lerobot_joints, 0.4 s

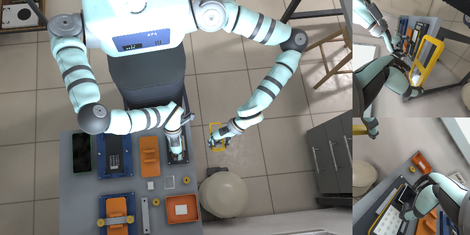R joints 107 15 -110 99 79 -83 150, 450 56 35, 0 -2 -100, 100 -8 1, 25, tips 13 13 91, 14 65 91, 5 38 53. L joints 45 76 -52 115 102 -40 -56, 473 216 73, 49 -4 -87, 7 100 0, 28, tips 13 -12 104, 13 -68 105, 5 -38 52. Torso joints 232. Camera 621 18 1179, -25 5 -97, 18 98 0
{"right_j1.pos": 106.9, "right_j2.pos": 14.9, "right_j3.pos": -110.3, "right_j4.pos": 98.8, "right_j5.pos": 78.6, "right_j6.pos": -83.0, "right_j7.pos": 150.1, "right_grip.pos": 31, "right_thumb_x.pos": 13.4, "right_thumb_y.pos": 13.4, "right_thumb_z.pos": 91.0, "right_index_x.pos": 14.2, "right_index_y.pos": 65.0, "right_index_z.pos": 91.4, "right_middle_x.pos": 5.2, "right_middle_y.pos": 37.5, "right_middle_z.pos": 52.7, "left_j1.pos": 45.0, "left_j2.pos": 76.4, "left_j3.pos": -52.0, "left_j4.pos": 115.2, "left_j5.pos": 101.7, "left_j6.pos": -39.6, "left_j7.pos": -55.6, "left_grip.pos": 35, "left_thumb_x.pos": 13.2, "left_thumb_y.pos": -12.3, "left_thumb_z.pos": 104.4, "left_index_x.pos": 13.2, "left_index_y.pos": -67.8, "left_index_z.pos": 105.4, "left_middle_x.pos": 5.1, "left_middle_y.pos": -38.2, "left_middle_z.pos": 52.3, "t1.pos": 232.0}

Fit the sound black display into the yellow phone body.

{"right_j1.pos": 107.0, "right_j2.pos": 15.1, "right_j3.pos": -110.5, "right_j4.pos": 99.3, "right_j5.pos": 78.3, "right_j6.pos": -83.3, "right_j7.pos": 150.6, "right_grip.pos": 13, "right_thumb_x.pos": 14.0, "right_thumb_y.pos": 23.3, "right_thumb_z.pos": 88.8, "right_index_x.pos": 14.8, "right_index_y.pos": 55.8, "right_index_z.pos": 88.3, "right_middle_x.pos": 5.1, "right_middle_y.pos": 37.5, "right_middle_z.pos": 52.7, "left_j1.pos": 45.0, "left_j2.pos": 76.4, "left_j3.pos": -52.0, "left_j4.pos": 115.2, "left_j5.pos": 101.7, "left_j6.pos": -39.6, "left_j7.pos": -55.6, "left_grip.pos": 17, "left_thumb_x.pos": 14.3, "left_thumb_y.pos": -34.3, "left_thumb_z.pos": 99.4, "left_index_x.pos": 15.1, "left_index_y.pos": -45.4, "left_index_z.pos": 101.1, "left_middle_x.pos": 5.1, "left_middle_y.pos": -38.0, "left_middle_z.pos": 51.7, "t1.pos": 232.0}
